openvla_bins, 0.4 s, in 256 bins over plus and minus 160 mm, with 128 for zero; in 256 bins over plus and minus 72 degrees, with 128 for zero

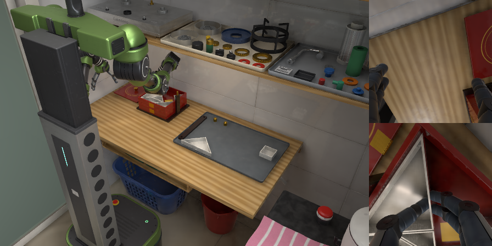R -146 -193 2127, -2 80 60, 99 -8 13, 0, tips 0 -8 144, 12 6 146, -12 6 145. L -490 -238 2063, 0 81 59, 86 -31 41, 126, tips 0 75 145, 12 -74 147, -12 -74 147. Base. Camera 1183, -1 -81 -59

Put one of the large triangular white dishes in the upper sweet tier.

129 129 128 128 128 128 0 128 128 129 128 128 128 128 126 127 128 128 128 128 128 128 255 128 128 128 128 128 128 128 128 128 128 128 128
